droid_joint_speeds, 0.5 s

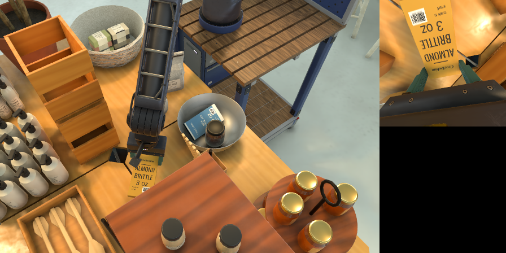R joints -32 44 5 93 -14 42 -3, 797 353 857, 9 -7 -99, 75 -65 11, 74. Camera 973 830 1758, -33 -46 -82, -81 59 0

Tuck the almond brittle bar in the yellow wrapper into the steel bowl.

[-0.52, -0.24, -0.37, 0.40, -0.10, 0.06, 0.93, 0.42]
